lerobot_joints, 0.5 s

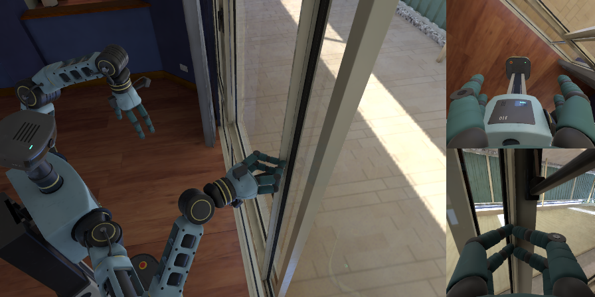R joints 75 106 -34 115 -112 47 127, 472 -510 1465, 97 -23 -3, 23 97 0, 0, tips 19 -16 127, 19 -4 119, -19 -4 119, -19 -17 128. L joints 160 -4 -119 59 -17 107 -35, 347 -43 1400, 0 0 -100, 0 -100 0, 112, tips 19 66 131, 19 -66 131, -19 -66 131, -19 66 131. Torso joints 768. Camera 88 -748 2015, 45 50 -74, 71 -70 -5
{"right_j1.pos": 74.8, "right_j2.pos": 106.2, "right_j3.pos": -34.1, "right_j4.pos": 115.4, "right_j5.pos": -112.3, "right_j6.pos": 47.3, "right_j7.pos": 127.0, "right_grip.pos": 0, "right_thumb_x.pos": 18.7, "right_thumb_y.pos": -15.6, "right_thumb_z.pos": 127.1, "right_index_x.pos": 18.6, "right_index_y.pos": -4.0, "right_index_z.pos": 119.4, "right_middle_x.pos": -18.6, "right_middle_y.pos": -4.2, "right_middle_z.pos": 118.9, "right_ring_x.pos": -18.6, "right_ring_y.pos": -16.6, "right_ring_z.pos": 128.4, "left_j1.pos": 159.6, "left_j2.pos": -3.8, "left_j3.pos": -118.8, "left_j4.pos": 58.7, "left_j5.pos": -16.6, "left_j6.pos": 107.1, "left_j7.pos": -34.8, "left_grip.pos": 100, "left_thumb_x.pos": 18.6, "left_thumb_y.pos": 66.1, "left_thumb_z.pos": 131.0, "left_index_x.pos": 18.6, "left_index_y.pos": -66.1, "left_index_z.pos": 131.0, "left_middle_x.pos": -18.6, "left_middle_y.pos": -66.1, "left_middle_z.pos": 131.0, "left_ring_x.pos": -18.6, "left_ring_y.pos": 66.1, "left_ring_z.pos": 131.0, "t1.pos": 767.7}

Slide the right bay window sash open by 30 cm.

{"right_j1.pos": 74.4, "right_j2.pos": 78.4, "right_j3.pos": -28.7, "right_j4.pos": 114.3, "right_j5.pos": -127.6, "right_j6.pos": 61.6, "right_j7.pos": 128.2, "right_grip.pos": 6, "right_thumb_x.pos": 18.7, "right_thumb_y.pos": -16.3, "right_thumb_z.pos": 129.5, "right_index_x.pos": 18.6, "right_index_y.pos": 9.9, "right_index_z.pos": 128.0, "right_middle_x.pos": -18.6, "right_middle_y.pos": 7.6, "right_middle_z.pos": 127.0, "right_ring_x.pos": -18.6, "right_ring_y.pos": -12.8, "right_ring_z.pos": 128.9, "left_j1.pos": 159.3, "left_j2.pos": -4.0, "left_j3.pos": -118.8, "left_j4.pos": 58.4, "left_j5.pos": -16.7, "left_j6.pos": 107.1, "left_j7.pos": -35.1, "left_grip.pos": 100, "left_thumb_x.pos": 18.6, "left_thumb_y.pos": 66.1, "left_thumb_z.pos": 131.0, "left_index_x.pos": 18.6, "left_index_y.pos": -66.1, "left_index_z.pos": 131.0, "left_middle_x.pos": -18.6, "left_middle_y.pos": -66.1, "left_middle_z.pos": 131.0, "left_ring_x.pos": -18.6, "left_ring_y.pos": 66.1, "left_ring_z.pos": 131.0, "t1.pos": 767.9}
